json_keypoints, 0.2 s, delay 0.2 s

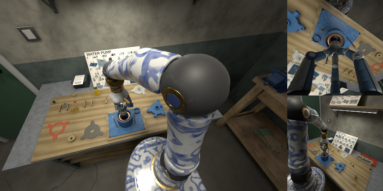R 384 156 185, 1 1 -100, 3 100 1, 12, tips 0 -15 146, 13 8 147, -10 6 146. Base. Camera 15 131 704, 62 -17 -77, -26 -97 0
{"arm": {"points": [382.2, 154.8, 305.1, 383.2, 139.8, 185.0, 384.3, 171.7, 185.3], "thumb": [0.0, -15.0, 146.4], "index": [13.3, 7.9, 146.6], "middle": [-9.8, 5.9, 146.4]}, "base": [0.0, 0.0, 0.000]}

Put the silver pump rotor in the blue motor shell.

{"arm": {"points": [382.5, 155.8, 276.5, 383.4, 145.6, 156.5, 384.1, 165.9, 156.5], "thumb": [0.0, -2.3, 140.3], "index": [-3.4, -1.9, 137.4], "middle": [5.0, -1.2, 138.0]}, "base": [-0.1, 0.2, 0.000]}
